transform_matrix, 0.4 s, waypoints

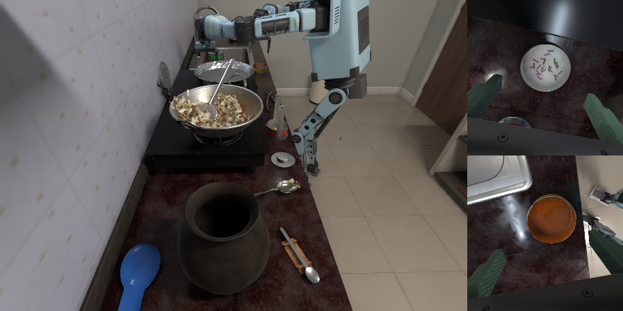R 448 38 941, 1 1 -100, -83 -56 -1, 110. L 597 403 936, 0 1 -100, 83 56 0, 109. Base. Camera -390 1576 1453, 44 -65 -62, -83 -56 -1
right matrix: 0.565 -0.825 0.006 0.448 -0.825 -0.565 0.007 0.038 -0.002 -0.009 -1.000 0.941; gripper: 0.110
left matrix: -0.558 0.830 -0.001 0.597 0.830 0.558 0.006 0.403 0.005 0.003 -1.000 0.936; gripper: 0.109
base: 0.000 0.000 0.000

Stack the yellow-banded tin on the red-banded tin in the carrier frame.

right matrix: 0.565 -0.825 0.006 0.439 -0.825 -0.565 0.007 0.028 -0.002 -0.009 -1.000 0.842
left matrix: -0.557 0.830 -0.001 0.596 0.830 0.557 0.006 0.404 0.005 0.002 -1.000 0.839
